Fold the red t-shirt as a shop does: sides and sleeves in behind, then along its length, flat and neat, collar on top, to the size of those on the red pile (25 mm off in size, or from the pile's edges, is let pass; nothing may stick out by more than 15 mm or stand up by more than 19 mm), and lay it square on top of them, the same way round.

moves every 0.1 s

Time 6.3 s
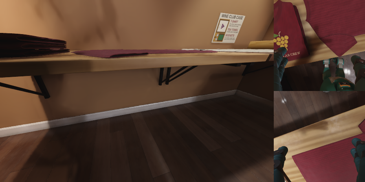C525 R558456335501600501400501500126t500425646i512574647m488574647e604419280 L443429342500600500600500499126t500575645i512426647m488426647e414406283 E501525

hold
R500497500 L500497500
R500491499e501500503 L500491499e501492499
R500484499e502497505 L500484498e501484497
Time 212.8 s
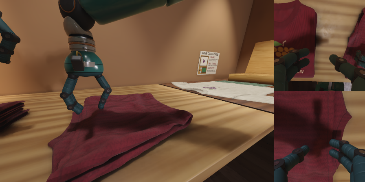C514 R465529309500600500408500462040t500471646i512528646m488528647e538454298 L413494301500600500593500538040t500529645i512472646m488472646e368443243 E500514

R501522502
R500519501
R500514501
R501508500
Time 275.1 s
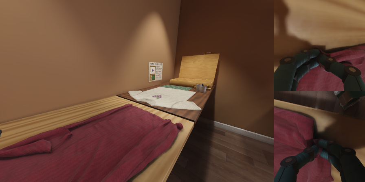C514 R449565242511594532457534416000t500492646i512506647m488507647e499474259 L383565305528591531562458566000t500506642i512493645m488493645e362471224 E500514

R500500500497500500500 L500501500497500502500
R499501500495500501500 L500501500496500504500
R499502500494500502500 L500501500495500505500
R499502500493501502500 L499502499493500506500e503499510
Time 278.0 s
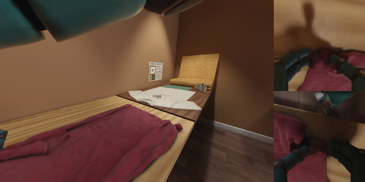C514 R447566238504600507455508411041t500471645i512528646m488528646e506479266 L379566302507599508568489572041t500530645i512472646m488472646e365472233 E500514

R498500497499500501500 L498500498499500501500
R499500498 L498500498
R499500498 L498500499
R498499497 L497498498
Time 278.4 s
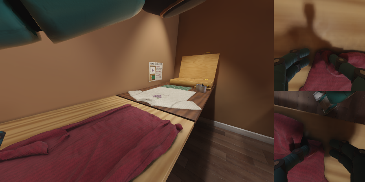C514 R446566237503600506455507411040t500471645i512528646m488528646e506479265 L378566301506600507568491573040t500529645i512472646m488472646e365472233 E500514

R498491497 L497491498499500501500
R498482498499500500500e501487501 L498483498
R499474499498500501500 L499475499499500501500
R499469499 L499469498
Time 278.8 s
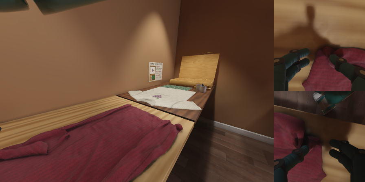C514 R446559236503600505455506411040t500471645i512528646m488528646e506475266 L377559300505600506568492573040t500529645i512472646m488472646e364468231 E500514

R498464502498496501500 L500465499498498501500
R498461505497493501500 L500462499497496502500
R498463508497492501500 L502463500497496503500
R498468510498492501500 L503467500497496503500
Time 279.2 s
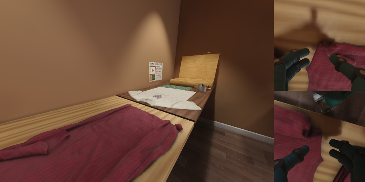C514 R445543238501600502462502407040t500471645i512528646m488528646e510467269 L378543299502600503565496576040t500529645i512472646m488472646e364463228 E500514

R498475510498494501500 L502474500497496502500
R498481509499496500500 L501480500
R498489505 L501488500499499500500
R499496502500499500500
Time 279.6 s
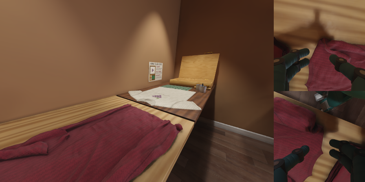C514 R444535241500600500469500405040t500471645i512528646m488528646e512463270 L378534299500600500562500578040t500529645i512472646m488472646e364460228 E500514

hold
hold
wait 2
B500499501
B501497505
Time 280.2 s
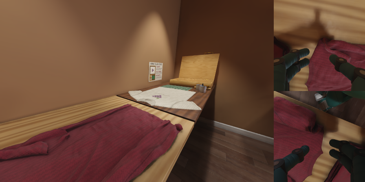C514 R444534241500600500469500405040t500471645i512528646m488528646e512463270 L378534299500600500562500578040t500529645i512472646m488472646e365460228 E500514

B501493510
B502489515
B502485519
B503482524
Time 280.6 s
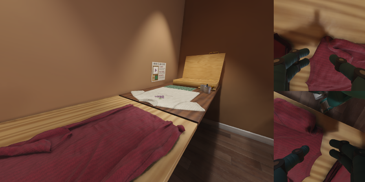C514 R444534241500600500469500405040t500471645i512528646m488528646e512463270 L378534299500600500562500578040t500529645i512472646m488472646e365460228 E500514

B504479529
B504476533
B505473537
R501500500 B506470540
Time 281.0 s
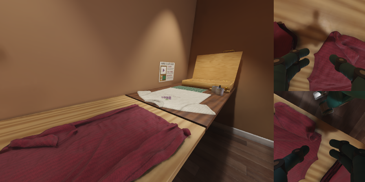C514 R444535241500600500469500405040t500471645i512528646m488528646e512463270 L378534299501600500562500578040t500529645i512472646m488472646e365461228 E500514

B506468543
B506467546
B507465548
B507463550
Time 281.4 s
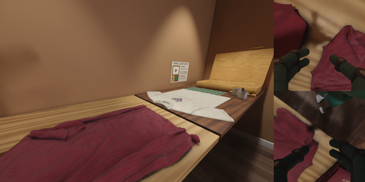C514 R444535241500600500469500405040t500471645i512528646m488528646e512463270 L378534299500600500562500578040t500529645i512472646m488472646e365461228 E500514

B507463551
B507462552
B508462552
B508462552
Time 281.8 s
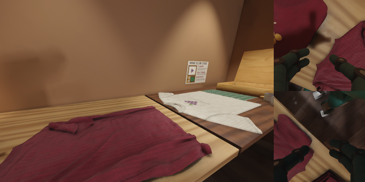C514 R444535241500600500469500405040t500471645i512528646m488528646e512463270 L378534299500600500562500578040t500529645i512472646m488472646e365461228 E500514

B507463551
B507464550
B507465548
B507466546
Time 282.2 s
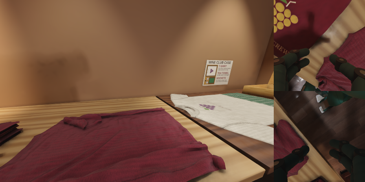C514 R444535241500600500469500405040t500471645i512528646m488528646e512463270 L378534299500600500562500578040t500529645i512472646m488472646e364461228 E500514

B506468544
B505470541
B505473537
B504476533
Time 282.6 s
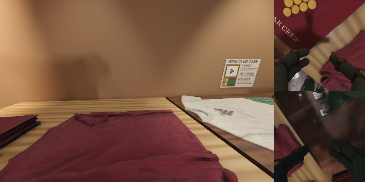C514 R444534241500600500469500405040t500471645i512528646m488528646e512463270 L378534299500600500562500578040t500529645i512472646m488472646e364461228 E500514

B504479529
B503482524
B502485520
B502489515
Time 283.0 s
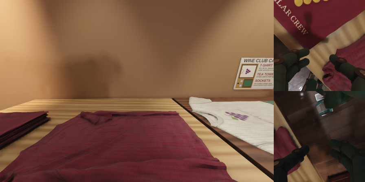C514 R444534241500600500469500405040t500471645i512528646m488528646e512463270 L378534299500600500562500578040t500529645i512472646m488472646e364460228 E500514

B501493510
B501497505
hold
hold
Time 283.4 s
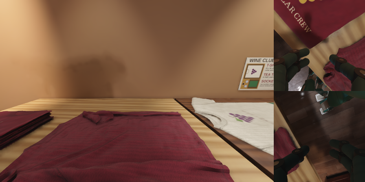C514 R444535241500600500469500405040t500471645i512528646m488528646e512463270 L378534299500600500562500578040t500529645i512472646m488472646e364460228 E500514

hold
hold
R508498506500499500500 L502499499500499500500
R517497513500498500500 L505499498500497500500
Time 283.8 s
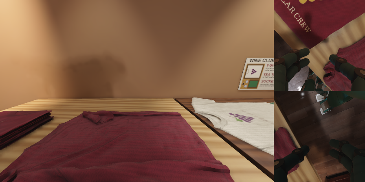C514 R445534242500600500470500405040t500471645i512528646m488528646e513463271 L379534299500600500562500579040t500529645i512472646m488472646e365460228 E500514

R525496519500498500500 L507499497500496500500
R530495523500497500500 L508499497500495500500
R535495525500497500500 L509498496500494500500
R539495526500496499500 L510498495500494500500
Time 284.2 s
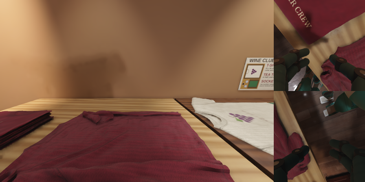C514 R458532252499600500473500404040t500471645i512528646m488528646e527461278 L382534298500600500555500583040t500529645i512472646m488472646e364460227 E500514

R541495526500496499500 L511498495500493500500
R542495525500496500500 L511498496500493500500
R543496524500496500500 L511498496500493500500
R543496523500496499500 L511498495500493500500
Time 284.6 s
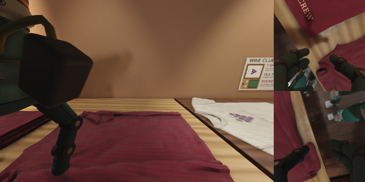C514 R476530263499600500479500402040t500471645i512528646m488528646e548460283 L387533296500600500546500589040t500529645i512472646m488472646e364459226 E500514

R544497521500496499500 L511499495500493500500
R544497520500496499500 L510499495500494500500
R545498519500496499500 L511498495500493500500
R546498517499496500500 L511498495499493500500
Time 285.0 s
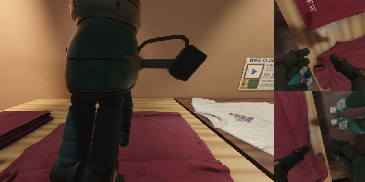C514 R495529272500600500485500401040t500471645i512528646m488528646e569459283 L392532294500600501537500593040t500529645i512472646m488472646e364459226 E500514

R547499515500496500500 L511498494499493500500
R547499513500496499500 L512498494500493500500
R547500512500497499500 L511498495500493500500
R547500511500498500500 L511498495500493500500
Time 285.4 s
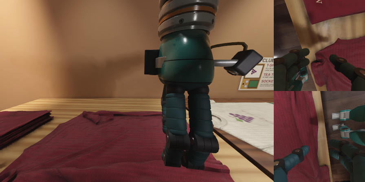C514 R516528278500600500491500400040t500471645i512528646m488528646e590460278 L397531291500600500527500596040t500529645i512472646m488472646e364458226 E500514

R548501509500498500500 L512498495500493500500
R549502507500497499500 L512498495500493500500
R549503506e539496470 L511498495500493500500
R549503505500498500500 L511498495500493500500
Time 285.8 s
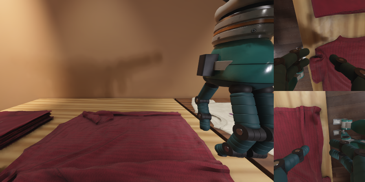C514 R537529282500600500494500400040t500471645i512528646m488528646e610459266 L402531289500600500516500599040t500529645i512472646m488472646e364458226 E500514

R549504503500498500500 L511498495500493499500
R548505501500498499500 L511499495500493499500
R544504500500498499500 L509498496500494500500
R540503500500498500500 L508499497500495500500
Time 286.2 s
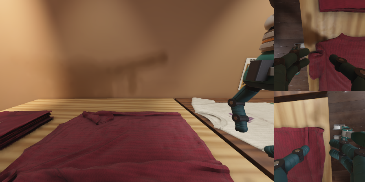C514 R558531283500600500498500400040t500471645i512528646m488528646e624459250 L406530287500600500506500600040t500529645i512472646m488472646e365458227 E500514

R533503499 L507499497500496500500
R525503498500499499500 L506499497500497500500
R514502499 L503500499499498500500
hold
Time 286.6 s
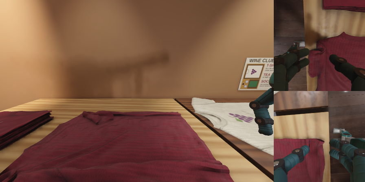C514 R569532282500600500499500400040t500471645i512528646m488528646e629458241 L409530286500600500501500600040t500529645i512472646m488472646e365458228 E500514

L499500500500500500500
hold
L500500500
hold
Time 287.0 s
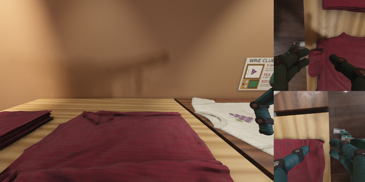C514 R569532282500600500499500400040t500471645i512528646m488528646e629458241 L409530286500600500501500600040t500529645i512472646m488472646e365458227 E500514

hold
R499500501
hold
hold
hold
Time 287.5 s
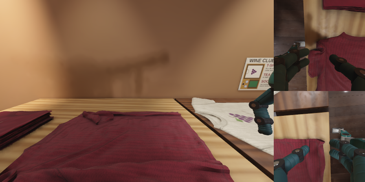C514 R569532283500600500499500400040t500471645i512528646m488528646e629458241 L409530286500600500501500600040t500529645i512472646m488472646e365458227 E500514

B504500500
B517499500
B532499499
B542498499
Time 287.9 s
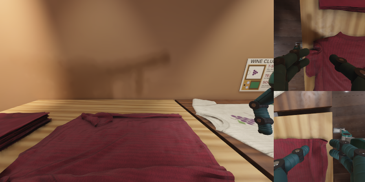C514 R569532283500600501499501400040t500471645i512528646m488528646e629459243 L409529286500600501501499600040t500529645i512472646m488472646e365458229 E500514

B544498499
B536498500
B519499500
hold
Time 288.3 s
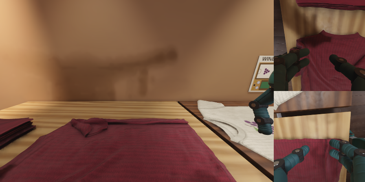C514 R569532282500600499499499400040t500471645i512528646m488528646e629458240 L409530286500600499501501600040t500529645i512472646m488472646e365458226 E500514

hold
hold
hold
hold
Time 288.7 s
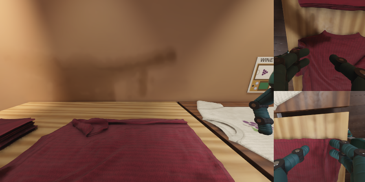C514 R569532283500600500499500400040t500471645i512528646m488528646e629458241 L409530286500600500501500600040t500529645i512472646m488472646e365458227 E500514

hold
hold
hold
hold
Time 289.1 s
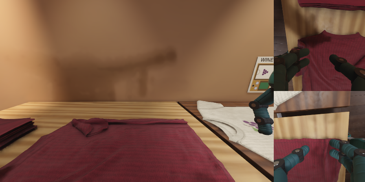C514 R569532283500600500499500400040t500471645i512528646m488528646e629458241 L409530286500600500501500600040t500529645i512472646m488472646e365458228 E500514

R500500502 L501500502
R498501511t500505500i500496500m500495500 L505501509t500495500i500504500m500505500
R495503521 L510503517
R493505531t500505500i500496500 L515505525i500504500
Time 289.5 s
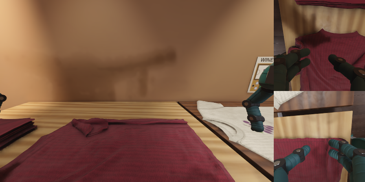C514 R567533287500600500499500400034t500474645i512526646m488525646e628460245 L411530290500600500501500600034t500526645i512474646m488475646e366460232 E500514

R492506539t500504500i500496500m500496500 L519506531t500496500i500504500m500504500
R491508544i500498500m500498500 L522507536t500495499i500503499m500504499
R491509548t500509497i500494498m500493498 L523509539t500498500i500502500m500502500
R492510550t500502500i500499500m500499500 L523511539t500496499i500503500m500503500
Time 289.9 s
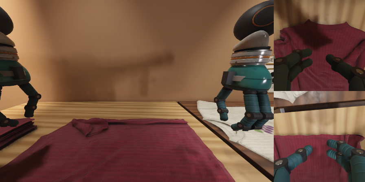C514 R564536306500600499499499400026t500479645i512522646m488521646e619465258 L420533305500600500501500600026t500521645i512478646m488479646e373467248 E500514

R493510550t500506498i500495499m500495499e473509528 L523512539t500491497i500507498m500507498
R494512549t500496501i500501501m500502501 L523513539t500501501i500501501m500500501
R494512549 L523513539i500499501m500498501
R495515548 L523515538t500506502m500496501
